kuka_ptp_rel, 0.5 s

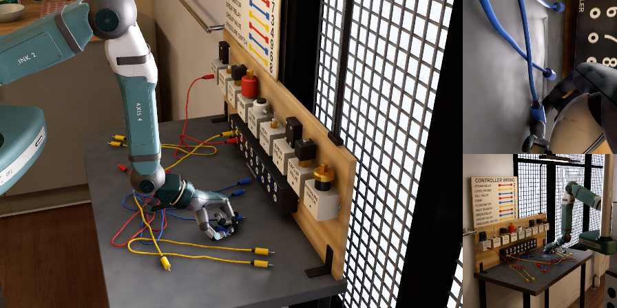R joints -14 58 122 -54 -55, 569 108 0, 56 -37 -74, 58 82 3, 1, tips 18 35 104, 18 58 107, 7 45 62. Torso joints 732. Base. Camera 722 -908 808, -12 86 -50, 99 14 0

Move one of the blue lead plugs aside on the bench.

PTP_REL {A1 -0.07, A2 0.11, A3 0.02, A4 -0.23, A5 0.13}
GRIP(6.9)
SET_thumb({thumb_x -0.9, thumb_y -14.1, thumb_z 4.9})
SET_index({index_x -2.0, index_y 15.2, index_z 6.0})
